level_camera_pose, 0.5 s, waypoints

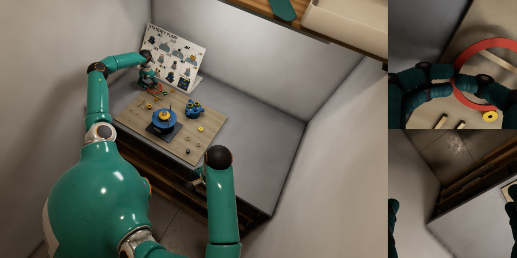R 123 787 296, 0 100 0, -49 0 87, 126, tips 0 -75 146, 12 74 147, -12 74 147. L -172 1106 1072, 1 100 0, 100 -1 -8, 1, tips 0 11 129, 12 -7 130, -12 -7 130. Base. Camera 1145, 9 82 57, 99 -11 0
R531697324500600500451500587126t500500500i500500500m500500500 L457777518501600500600499492001t500500500i500500500m500500500 B500500500

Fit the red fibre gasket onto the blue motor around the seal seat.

L456775517501600501599499483000t500497499i500502499m500501499
